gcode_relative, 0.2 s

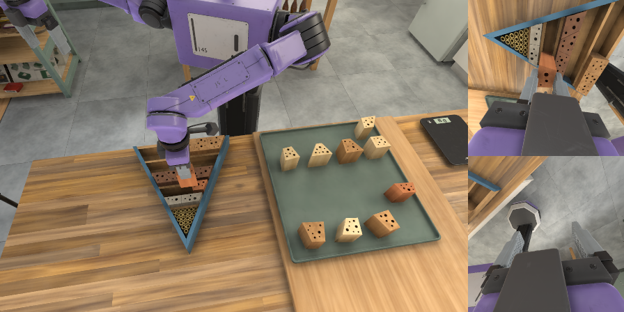R 388 -414 352, 0 0 -100, 0 -100 0, 94. L 564 50 187, -1 1 -100, -90 -43 1, 31. Base. Camera 875 287 787, -53 -17 -83, -30 95 0

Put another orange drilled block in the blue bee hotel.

T1 G91 G1 X0.0 Y-0.3 Z-0.1
T2 G91 G1 X1.8 Y-7.9 Z-13.8 A0.0 B0.0 C0.0 S0.0
